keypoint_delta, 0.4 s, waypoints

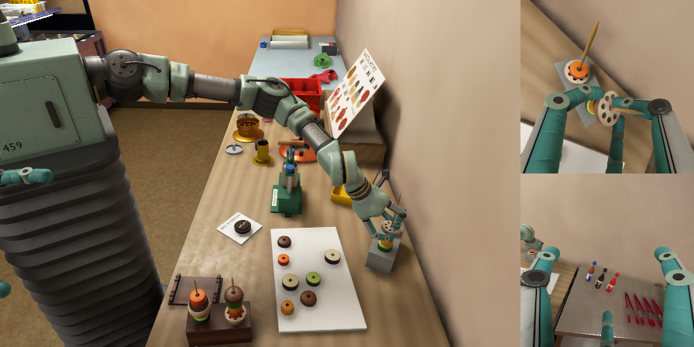R -307 258 275, 98 7 -18, -19 14 -97, 142, tips 0 -82 147, 71 41 147, -71 41 147. L 334 628 639, 62 78 -5, 73 -60 -34, 30, tips 0 17 141, 26 2 141, -26 6 140. Base. Camera 764, -1 57 82, 100 2 0

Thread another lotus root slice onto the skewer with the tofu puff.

R502500500501501500501501500 L501529501485512508506493499t500495499i479496494m521492496 B500500500
